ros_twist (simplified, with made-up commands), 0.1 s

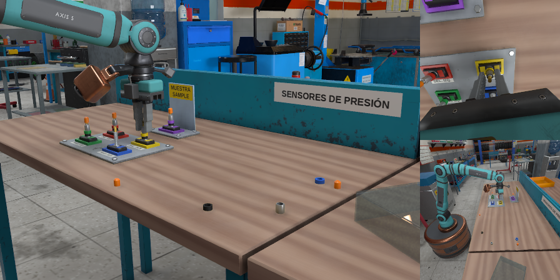R 794 198 57, 0 0 -100, 49 -87 0, 21. Camera 543 -873 296, 36 90 -25, 92 -38 -2

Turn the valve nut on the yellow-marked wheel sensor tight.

twist: {linear: {x: -0.001, y: -0.006, z: 0.006}, angular: {x: 0.08, y: -0.03, z: 1.97}}
gripper: {position: 0.021}
